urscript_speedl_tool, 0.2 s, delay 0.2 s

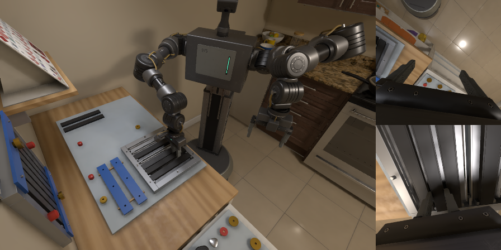R -28 722 605, 5 100 -5, -66 7 75, 29. L 319 502 502, 0 100 0, 91 0 -41, 110. Base. Camera 1621, 3 66 75, 100 -4 0

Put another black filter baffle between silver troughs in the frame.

speedl(in_tool([0.000, 0.000, 0.000, 0.00, 0.00, 0.00]), a=5) # right
rq_move(208) # right
speedl(in_tool([0.000, 0.000, 0.000, 0.00, 0.00, 0.00]), a=5) # left
rq_move(0) # left
set_base([0.000, 0.000, 0.00])
